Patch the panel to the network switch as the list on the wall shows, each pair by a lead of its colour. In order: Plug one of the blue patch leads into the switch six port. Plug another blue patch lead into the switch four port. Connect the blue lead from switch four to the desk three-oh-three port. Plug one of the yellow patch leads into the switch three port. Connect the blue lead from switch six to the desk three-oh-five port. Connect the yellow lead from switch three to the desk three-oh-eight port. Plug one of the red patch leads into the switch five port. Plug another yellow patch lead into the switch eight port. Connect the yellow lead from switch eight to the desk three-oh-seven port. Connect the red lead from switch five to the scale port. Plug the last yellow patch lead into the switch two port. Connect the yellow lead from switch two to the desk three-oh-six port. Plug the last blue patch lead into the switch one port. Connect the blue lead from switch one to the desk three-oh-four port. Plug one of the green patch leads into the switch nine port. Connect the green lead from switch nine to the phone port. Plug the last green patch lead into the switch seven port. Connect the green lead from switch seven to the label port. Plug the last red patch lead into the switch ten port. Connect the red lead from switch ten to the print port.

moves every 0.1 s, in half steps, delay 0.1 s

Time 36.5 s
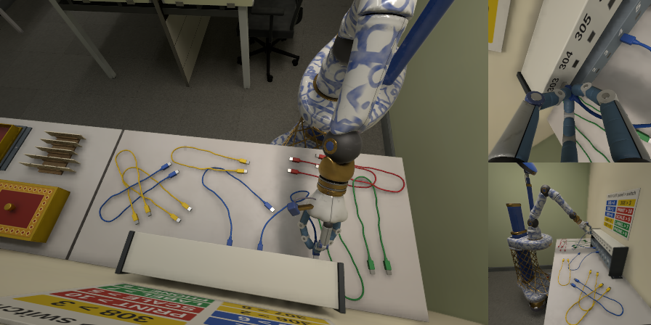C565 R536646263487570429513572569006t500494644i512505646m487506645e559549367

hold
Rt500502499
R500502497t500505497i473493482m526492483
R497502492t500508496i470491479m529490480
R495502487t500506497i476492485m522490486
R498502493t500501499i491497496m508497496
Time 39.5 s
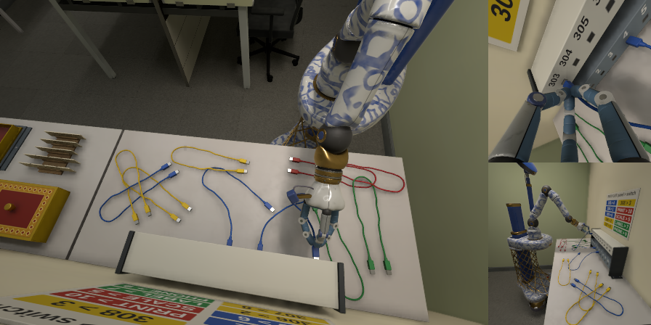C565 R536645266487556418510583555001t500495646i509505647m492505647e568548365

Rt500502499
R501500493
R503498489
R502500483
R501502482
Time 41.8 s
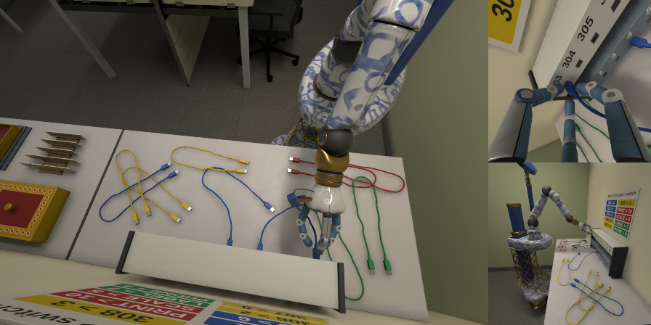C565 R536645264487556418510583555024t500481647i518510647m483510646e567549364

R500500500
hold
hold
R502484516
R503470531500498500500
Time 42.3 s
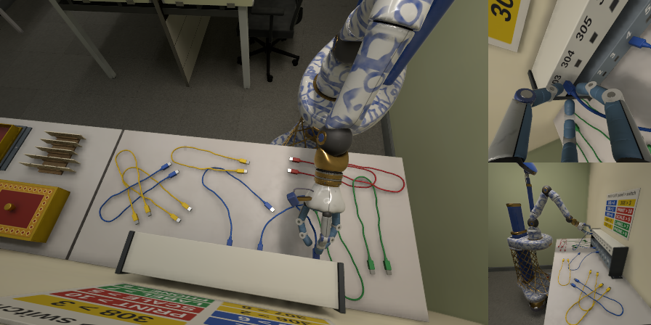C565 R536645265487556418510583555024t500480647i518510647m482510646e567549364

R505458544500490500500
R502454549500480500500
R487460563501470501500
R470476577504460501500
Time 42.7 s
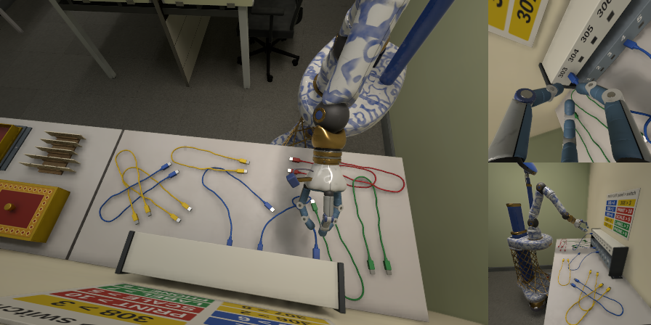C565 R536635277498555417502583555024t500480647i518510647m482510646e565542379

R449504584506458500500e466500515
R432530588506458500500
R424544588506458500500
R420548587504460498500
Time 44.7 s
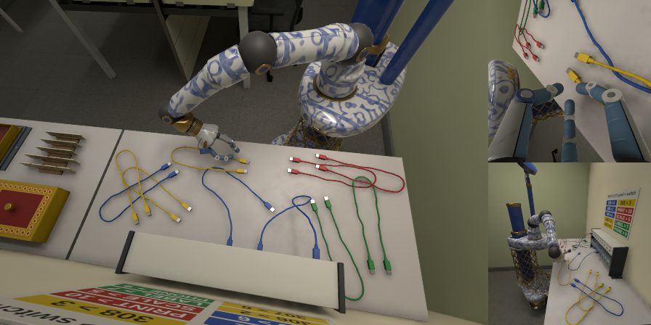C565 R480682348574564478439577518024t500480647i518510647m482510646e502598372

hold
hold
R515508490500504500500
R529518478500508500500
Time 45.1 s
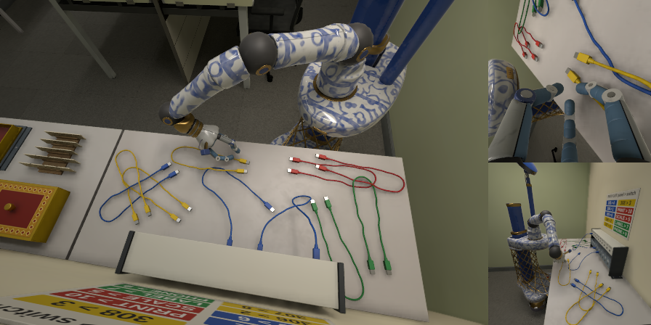C565 R481683348573564478438576519024t500480647i518510647m482510646e503598371

R528520477500506500500
R522522483500504500500
R514522491
R508518497
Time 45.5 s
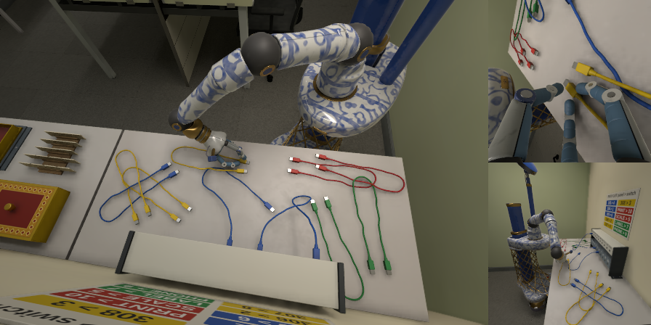C565 R487688343572564475439577521024t500480647i517510646m482510646e504597368

R504510498
Ri500502501m500502501
Ri500503501
Rt500505500i497501501m503501501
Ri497501501m503501501
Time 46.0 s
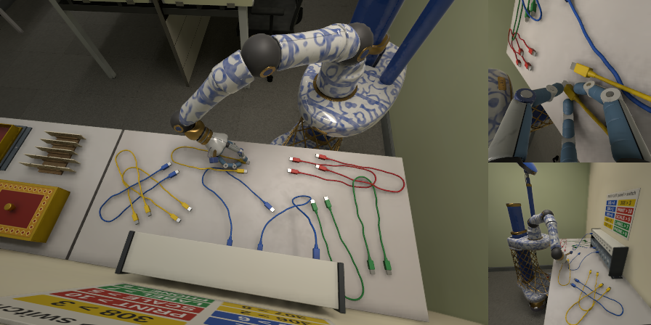C565 R487689343572564475439577521021t500480647i516507645m483507645e504597368

Rt500505500i496501501m504501501
Rt500505500i496500501m504501501
Rt500505500i500503501m500503501
Rt500505500
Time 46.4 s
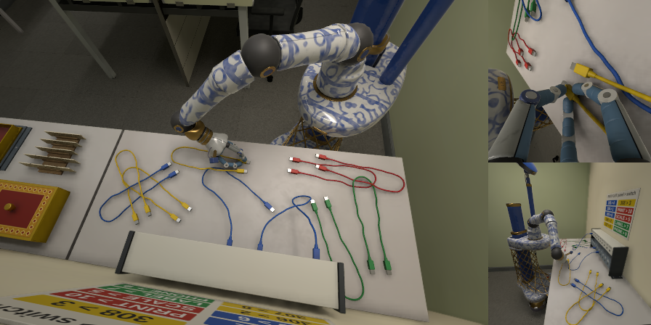C565 R487689343572564475439577521013t500486647i514505646m486505646e504597368

Rt500505500
Rt500503500
Rt500503498i494499498m506499498
Rt500506496i489496495m511496495
Rt500508495i486494493m514495493
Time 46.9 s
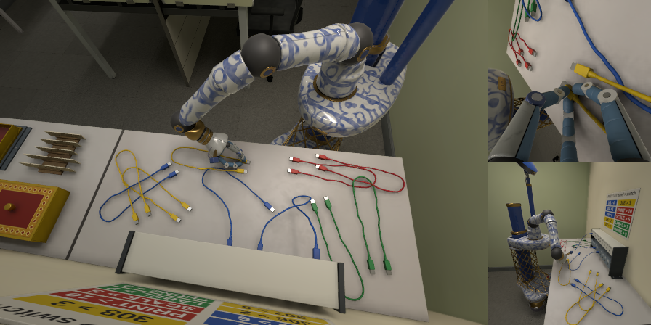C565 R487689343572564475439577521010t500491647i514506646m486506646e504597368

hold
R499498501i487496494
R499490501
R500480500
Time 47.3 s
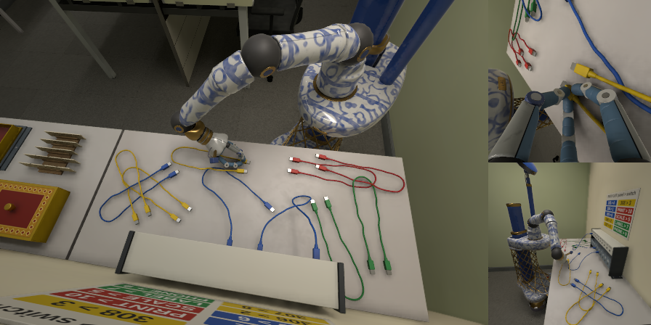C565 R487689343572564475439577521007t500493645i513505646m487505646e504597368

R500472500i487495493
R500472500t500505497
R501478501i486495493
R500484500m514496493
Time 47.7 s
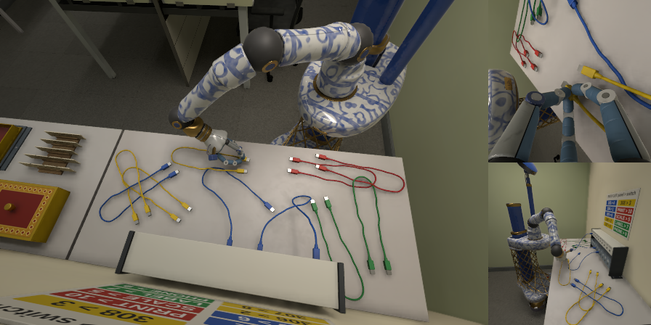C565 R487683343572564475439576521007t500493645i513505646m487505646e506593368

hold
hold
hold
R501480501500514500500t500508495i481493489m519493489
R504458504499528499500t500509495i480492488m520492489e517450514
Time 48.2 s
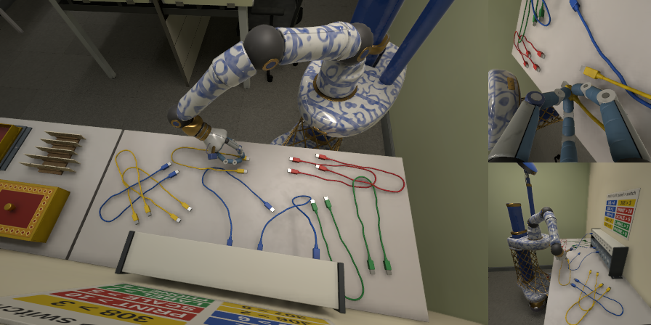C565 R487682343572564475439577521007t500494645i513505646m487505646e506592369

R512440511499530499500m520492488e526434516
R517432517499528499500i479492488e534424522
R527418523499528499500
R535408530499526499500m520493488
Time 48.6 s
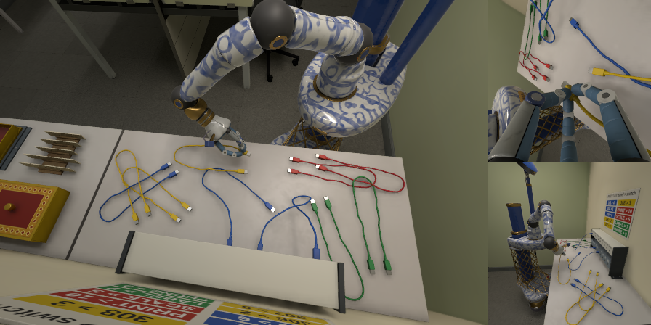C565 R489670344565564459446577533006t500495644i512505646m487505646e511578372

R537402530500526497500
R540402527500528497500i479493487m521493488
R547406512500534497500
R554416490499542499500
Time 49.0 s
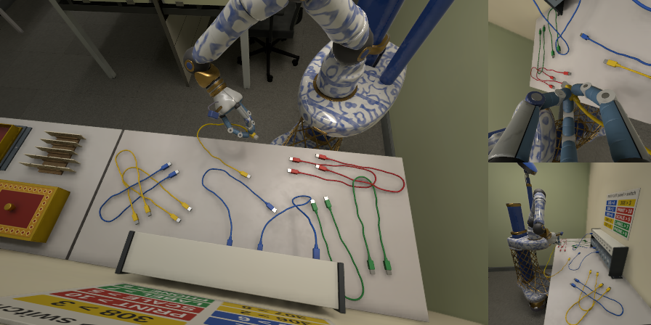C565 R497649350555563446455577544006t500495644i512505646m487505646e526558381

R551452452497546497500
R545490421497546497500
R536520407497542497500
R529538403499536499500t500507496
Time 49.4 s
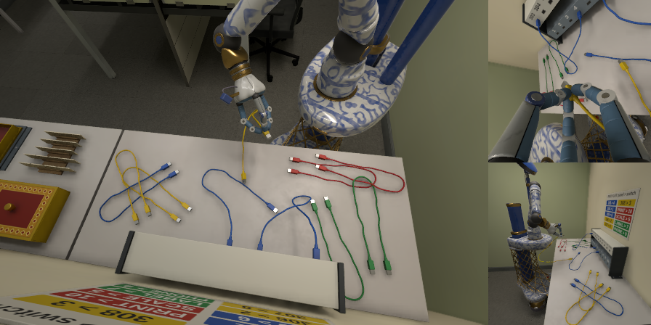C565 R508638340534562429473579556005t500495644i512505646m487505646e546544388

R522548405500530500500
R521552406499528501500
R521554406497528500500
R518554406497528500500t500507497i478494487m522494488
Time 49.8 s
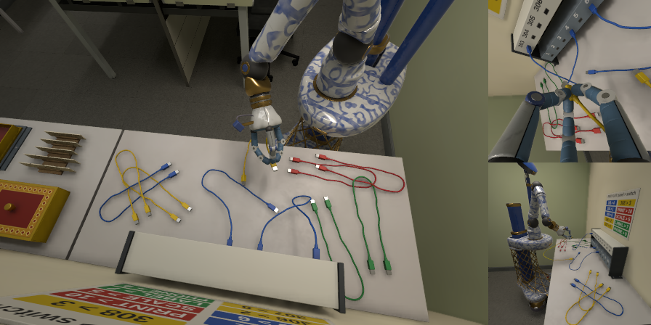C565 R513648319516561422488579560006t500495644i512505646m487505646e549544383

R514552408499528501500
R514552411499526501500e506530431
R511546419499520501500
R506538428499518501500
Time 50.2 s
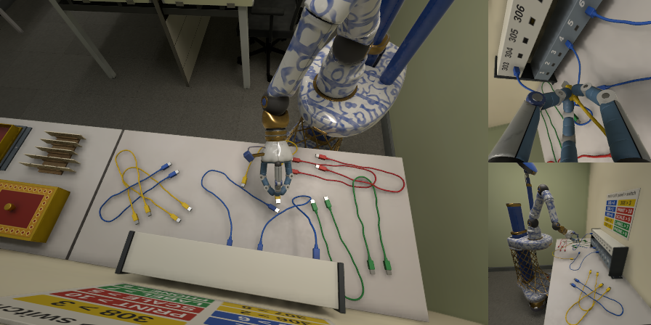C565 R516659299500560420501580560005t500495645i512505646m487505646e549550370

R499536432499516501500t500506496
R496534432499514501500m522494487
R493534432499512501500t500506497
R492532437499512501500i478494487
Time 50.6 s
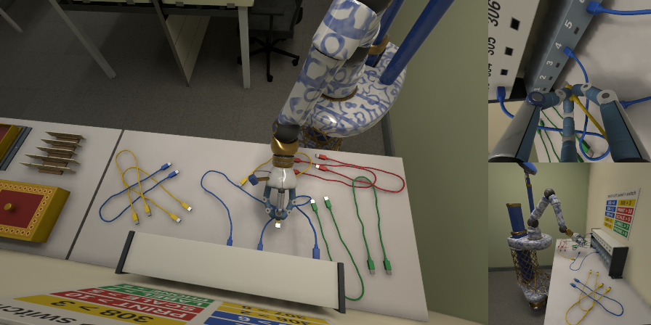C565 R515668282490560420509580559005t500495644i512505646m487505646e550559355

R492524448499508501500t500505497
R495516465499506501500
R498508482
Rt500510494i481491489m519491489
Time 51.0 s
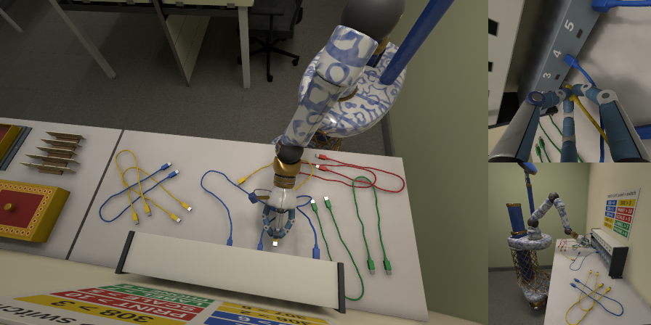C565 R514673273485559421512580558006t500495644i512505646m487505646e551563350

R499500499
hold
hold
hold
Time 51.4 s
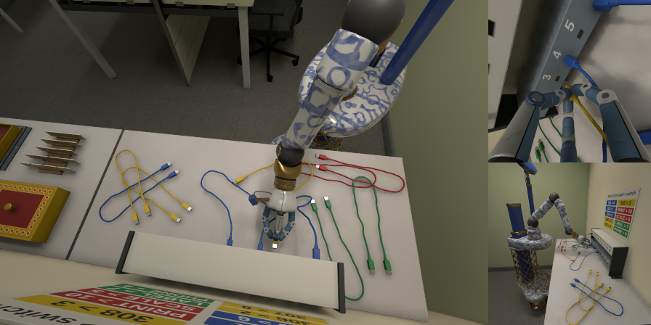C565 R514673273485559421512581558005t500495644i512505646m487505646e551564349

hold
hold
hold
hold
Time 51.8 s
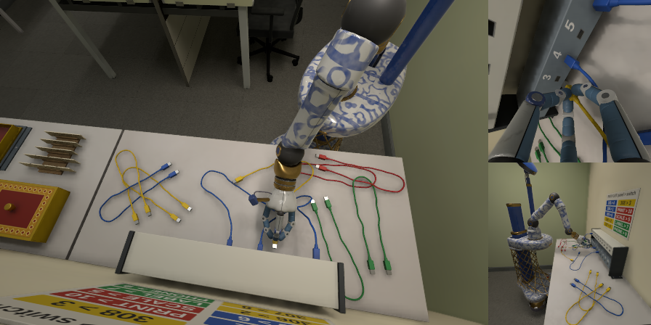C565 R514673273485559421512581558005t500495644i512505646m487505646e551564349

R501498490504496501500
R500496480506492503500
R498496479504492501500
R498496482
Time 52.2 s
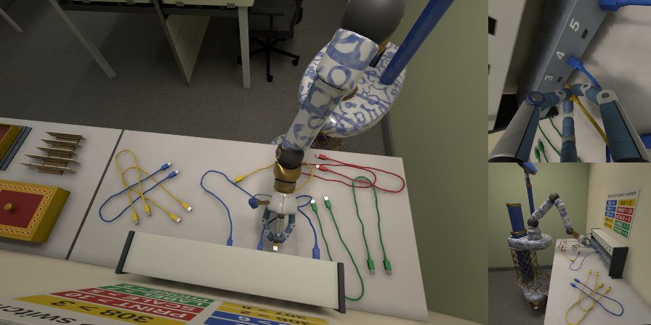C565 R514673270486561422510579560005t500495644i512505646m487505646e550564349

R498498484
R498500484
hold
hold
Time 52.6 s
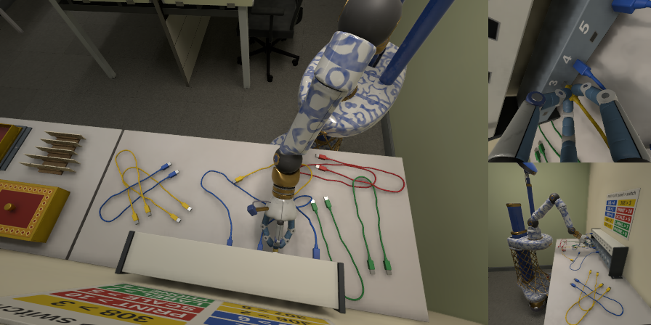C565 R513673267488562422509579561005t500495644i512505646m487505646e549565349

hold
R498500493t500512492i477489485m523489485
R498500490t500520485i468484474m532484474
R498502487t500521485i467483472m534483472
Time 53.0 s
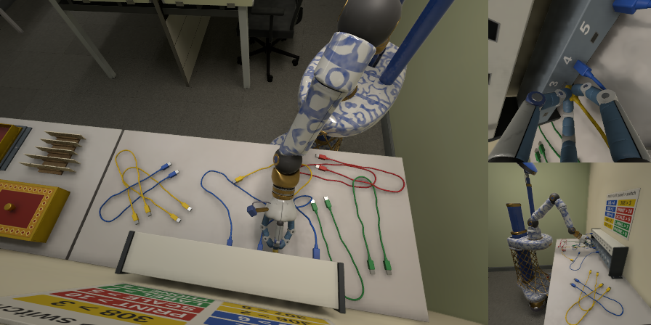C565 R513673266488562422509579561005t500496644i512505646m487505646e549565349

R498504484
R498508482i467483472
R498510479
R497506483
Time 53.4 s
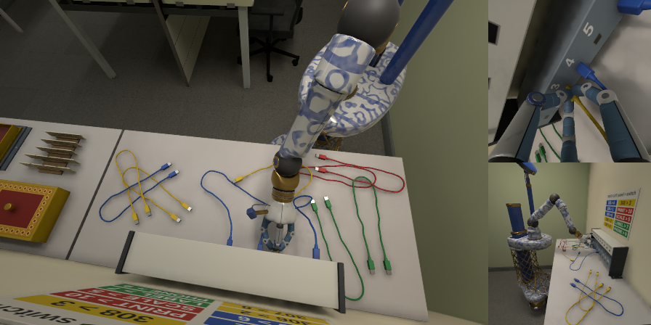C565 R513673265488562422509579561003t500497643i512505645m487505645e549566348

R495504487
R495506487
R498508487
hold
hold
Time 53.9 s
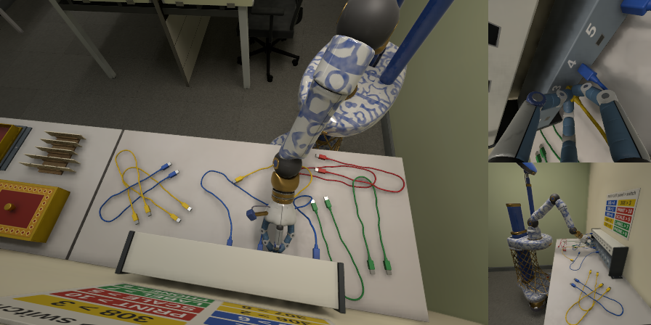C565 R513673264488561422509579561003t500498642i512505645m487505645e549567348

R498504493t500510494i481490489m519490489
R500502497t500501500i499500500m501500500
R500500497t500499500i500501500m500501500
R500500497t500499500i501501500m499501500
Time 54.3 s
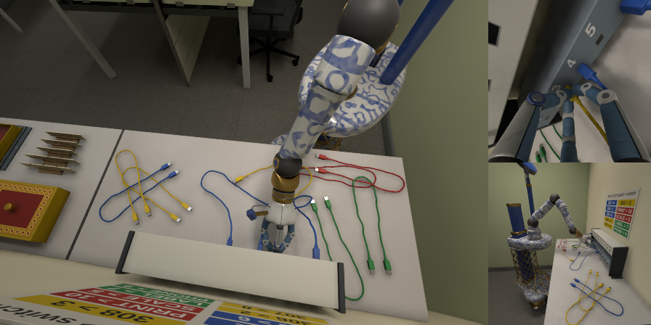C565 R513673264488562422509579561007t500497643i513506646m486506646e549566348

R502500504t500498499i501501499m499500499
R502498513t500497499i501501499m499501499
R502496516t500489502i504503500m496504500
R502496516t500488503i504504500
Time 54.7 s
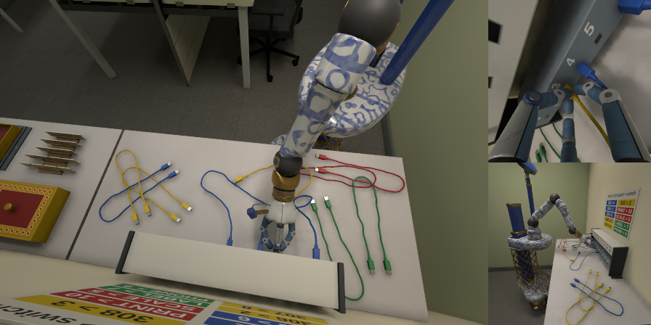C565 R513672266488562422509579561013t500492643i515507646m484507646e550565349

R502498510t500490504i503503501
Rt500494502i500501501m500501501
Rm502500500
Rm502500500
R500498503
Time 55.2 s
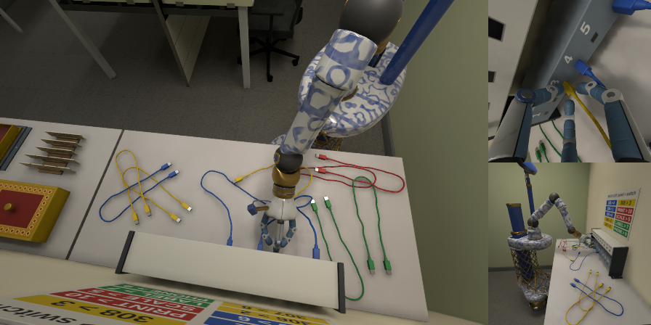C565 R514672267488562422509579561023t500481646i517510647m482510646e550564349

R502490518
R504480534500498500500
R507470542500496500500
R507460548500492500500
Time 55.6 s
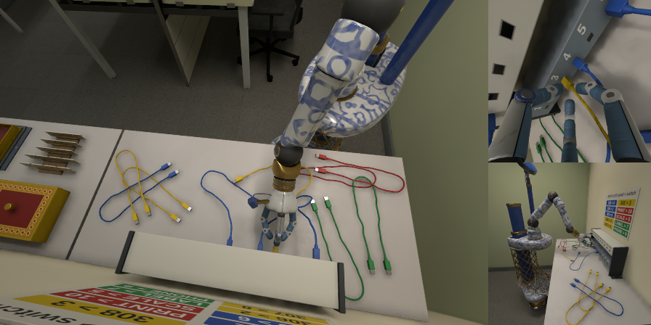C565 R514669272488561422508579561023t500481646i517510647m483510646e550562352

R507448559500488500500
R506444566503482500500t500502500i497498499m502499500
R496452571503468500500t500504500i495497499m504498500
R484472571501452499500t500504500i495497500m504498500
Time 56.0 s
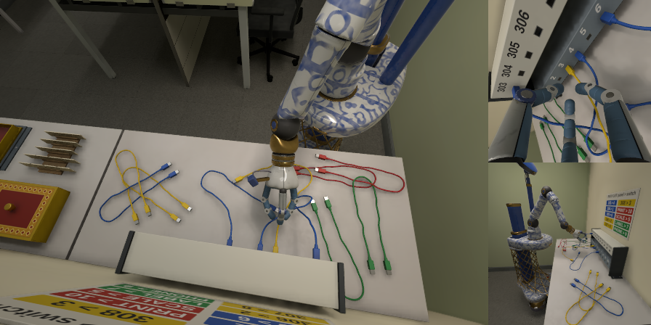C565 R516657286497562421500579562021t500482646i516509647m484510646e551552365

R473498563503442500500t500504500i496498500m504498500
R466522553504438498500t500504500i496498500m504497500
R461538543504436498500t500504500m504497500
R460548536503436500500t500503499i495497498m505497498
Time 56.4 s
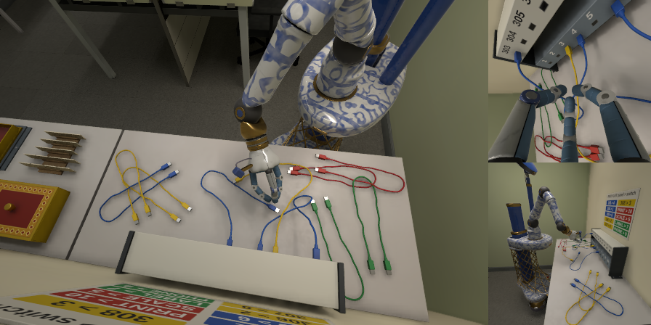C565 R510659300534563431471577556009t500488646i510506646m489506647e535558368

R464558532503436500500t500512494i484491490m516491490
R472564523503440500500t500496500i504502500m497502500
R489572512503452500500t500489502i511507502m490506502e452588457
R503572500501466501500
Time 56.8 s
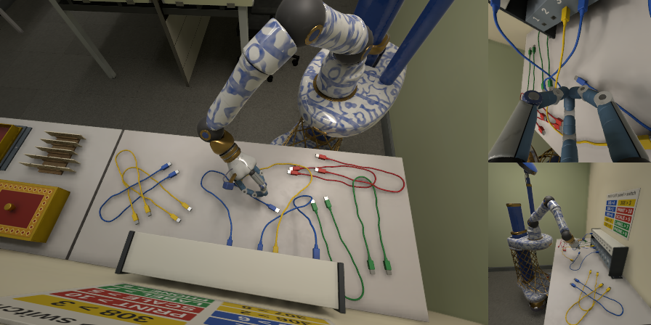C565 R505674306561564453449577540009t500486646i510506645m490506645e521577360

R508556494501478501500
R507536496500490500500m497502501
R504516498
R501504499
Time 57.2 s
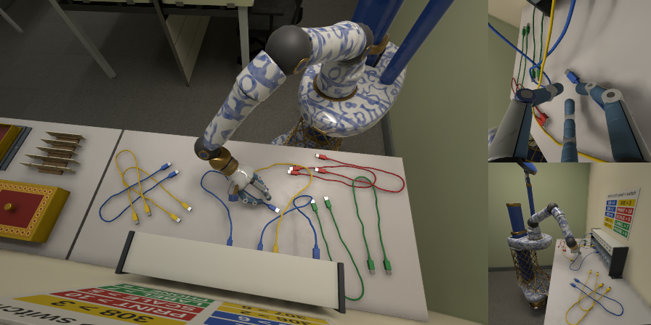C565 R507682305565564460445577534023t500480647i517510646m483510646e518585356

hold
hold
R514506486
R523514473
R523520473
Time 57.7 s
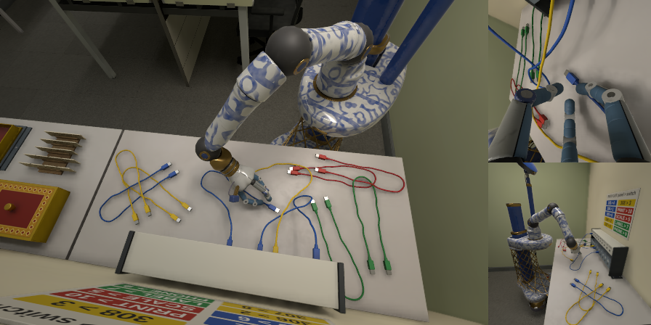C565 R508683304565564460445577534024t500480647i517510646m483510647e519585355

R518522481
R513520490
R507518496
R504510498
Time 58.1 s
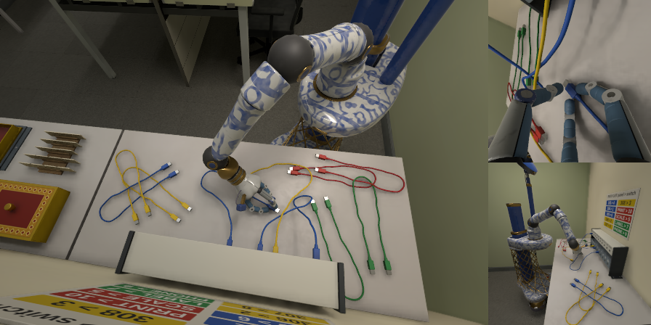C565 R512688299565565460445576534024t500480647i517510646m483510647e519588353

hold
Rm499503501
R501504499t500503500i499502501m502502501
Rt500506500i497500501m504500501
hold
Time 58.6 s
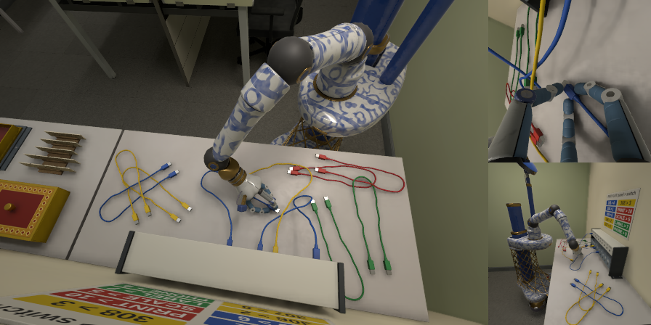C565 R512689299565565460445576534019t500482647i516507646m484507646e519589352

Rt500506500i497500501m505500501
Rt500505500i501503501m500502500
Rt500505500m500503500
Rt500506499
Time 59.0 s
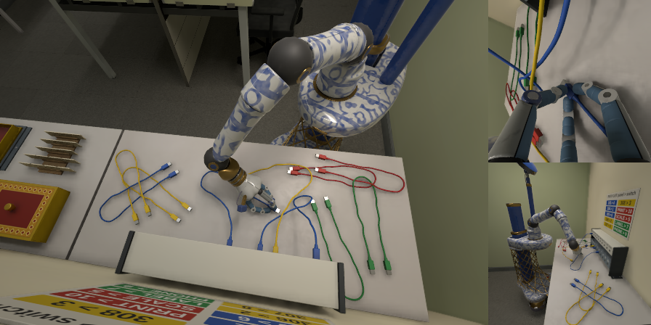C565 R512689299565565460445576534012t500488647i515506646m487505647e519589352

Rt500506500
Rt500503498i495500498m506499498
Rt500505496i490497496m510496495
R500502500t500508494i486494493m514494492
R500492500i487495494m513495493
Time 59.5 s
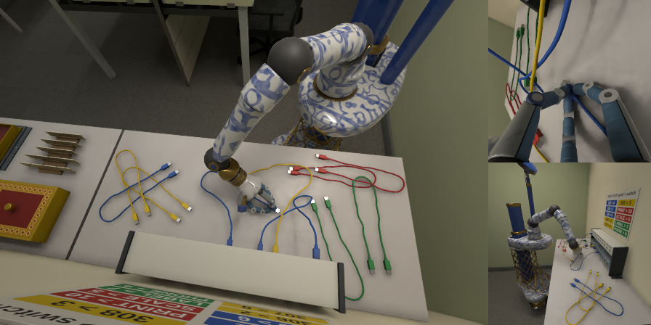C565 R512689299565564460445576534009t500492646i514506646m487505646e519589352

R500482500
R501474501t500506497
R501472501
R500476500m513495494
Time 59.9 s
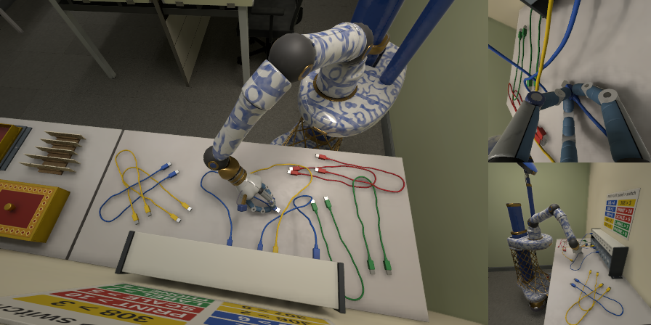C565 R513686299565565460445576534007t500494645i514506646m488505646e520586353

R500482500t500505498
R500490500m514495493
Ri487495494
hold
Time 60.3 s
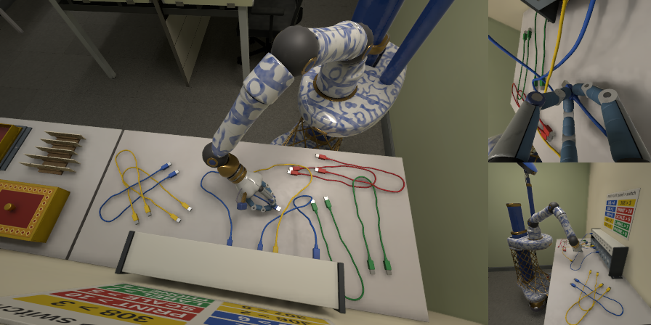C565 R513682299565565460445576534007t500494645i514506646m488505646e521584354

hold
R500478500499512499500t500509495i482493490m519493489
R501456499499528499500t500510494i480492488m520492488
R506440494499540499500
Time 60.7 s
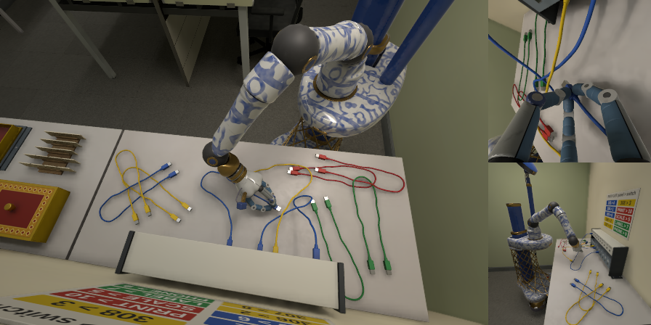C565 R512679298562564455448577537006t500494645i513505646m488505646e523578356

R510432484497548497500t500509495m520492488
R512422476496554499500t500508495e559416537
R514416471496560499500m521492487e573416540
R516416469494562497500
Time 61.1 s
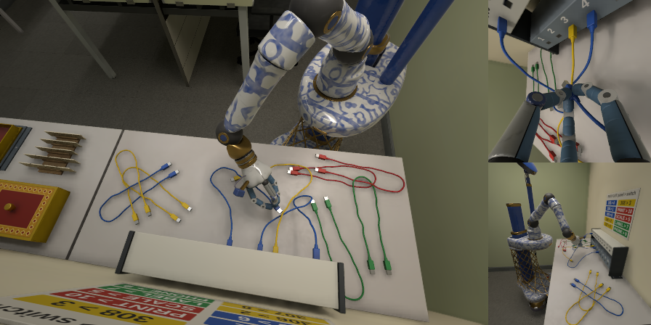C565 R514663294541562433467578552006t500495645i513505645m488505646e536560365

R515420467494562497500
R513428460496560499500
R512438453496558499500
R506472445496546499500t500508496i479493488m521493487
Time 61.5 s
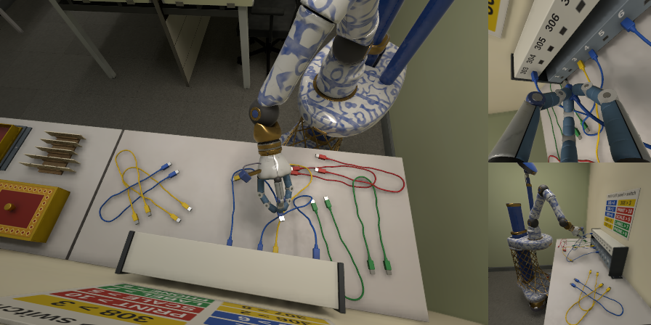C565 R516646285507559420495581559006t500495644i513505645m488505646e552547374

R499504441497534500500
R496518449499522501500
R496516466499510501500
R497508483499504501500
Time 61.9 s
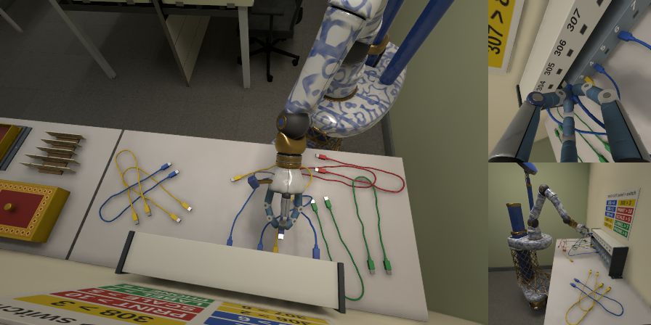C565 R515646275489558419508581558006t500495645i513506646m488505646e555548369

hold
hold
hold
R497500489
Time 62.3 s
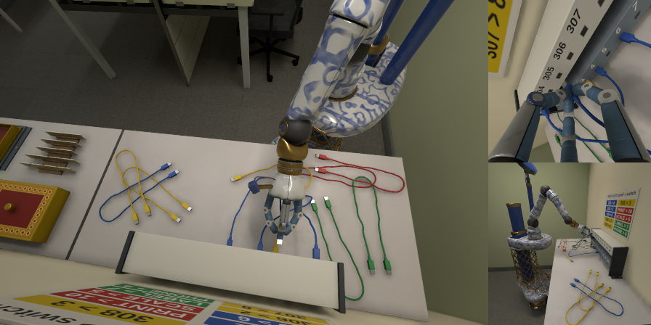C565 R515647273487558419509582557006t500495645i513506646m488505646e555549367

R495498479500502503500
R497498477t500507496i478494487m522494487
R498498482
R498498484
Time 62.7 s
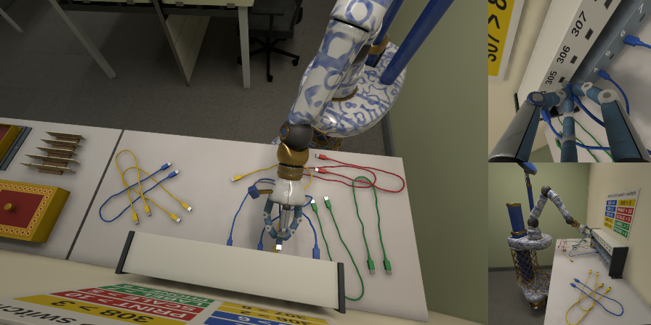C565 R514647269486558419508582557006t500495645i513506646m488505646e555550365

R497498486t500506497i479494488
R498500493
R498500496
hold
